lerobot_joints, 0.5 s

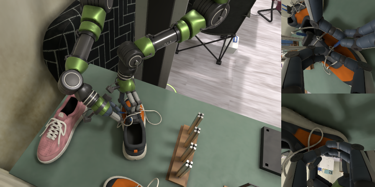R joints 0 4 72 61 -70 121, 458 -65 81, -26 46 -85, -65 -73 -19, 0, tips 0 -5 129, 12 3 130, -12 6 131. L joints -47 -1 85 -4 -67 94, 444 -21 91, 63 34 -70, -38 -65 -66, 12, tips 0 15 129, 12 -14 131, -12 -14 131. Torso joints 803. Base. Camera 810 71 790, -55 -8 -83, -22 98 4
{"right_j1.pos": -0.2, "right_j2.pos": 4.2, "right_j3.pos": 72.3, "right_j4.pos": 60.9, "right_j5.pos": -70.2, "right_j6.pos": 121.3, "right_grip.pos": 0, "right_thumb_x.pos": 0.0, "right_thumb_y.pos": -5.4, "right_thumb_z.pos": 128.9, "right_index_x.pos": 11.5, "right_index_y.pos": 3.3, "right_index_z.pos": 129.9, "right_middle_x.pos": -11.5, "right_middle_y.pos": 6.1, "right_middle_z.pos": 131.0, "left_j1.pos": -47.4, "left_j2.pos": -1.0, "left_j3.pos": 84.6, "left_j4.pos": -4.3, "left_j5.pos": -67.0, "left_j6.pos": 94.0, "left_grip.pos": 10, "left_thumb_x.pos": 0.0, "left_thumb_y.pos": 15.3, "left_thumb_z.pos": 129.2, "left_index_x.pos": 11.5, "left_index_y.pos": -14.2, "left_index_z.pos": 130.6, "left_middle_x.pos": -11.5, "left_middle_y.pos": -14.2, "left_middle_z.pos": 130.7, "t1.pos": 802.9, "forward.pos": 0.0, "left.pos": 0.0, "turn_left.pos": 0.0}

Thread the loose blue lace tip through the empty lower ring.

{"right_j1.pos": 0.6, "right_j2.pos": 4.6, "right_j3.pos": 71.9, "right_j4.pos": 60.8, "right_j5.pos": -70.8, "right_j6.pos": 120.8, "right_grip.pos": 0, "right_thumb_x.pos": 0.0, "right_thumb_y.pos": -1.6, "right_thumb_z.pos": 126.7, "right_index_x.pos": 11.5, "right_index_y.pos": 2.2, "right_index_z.pos": 129.1, "right_middle_x.pos": -11.5, "right_middle_y.pos": 2.3, "right_middle_z.pos": 129.0, "left_j1.pos": -47.4, "left_j2.pos": -1.0, "left_j3.pos": 84.5, "left_j4.pos": -4.3, "left_j5.pos": -67.0, "left_j6.pos": 94.0, "left_grip.pos": 10, "left_thumb_x.pos": 0.0, "left_thumb_y.pos": 16.0, "left_thumb_z.pos": 129.5, "left_index_x.pos": 11.5, "left_index_y.pos": -13.8, "left_index_z.pos": 130.6, "left_middle_x.pos": -11.5, "left_middle_y.pos": -14.4, "left_middle_z.pos": 130.6, "t1.pos": 802.9, "forward.pos": -0.1, "left.pos": 0.2, "turn_left.pos": 0.0}
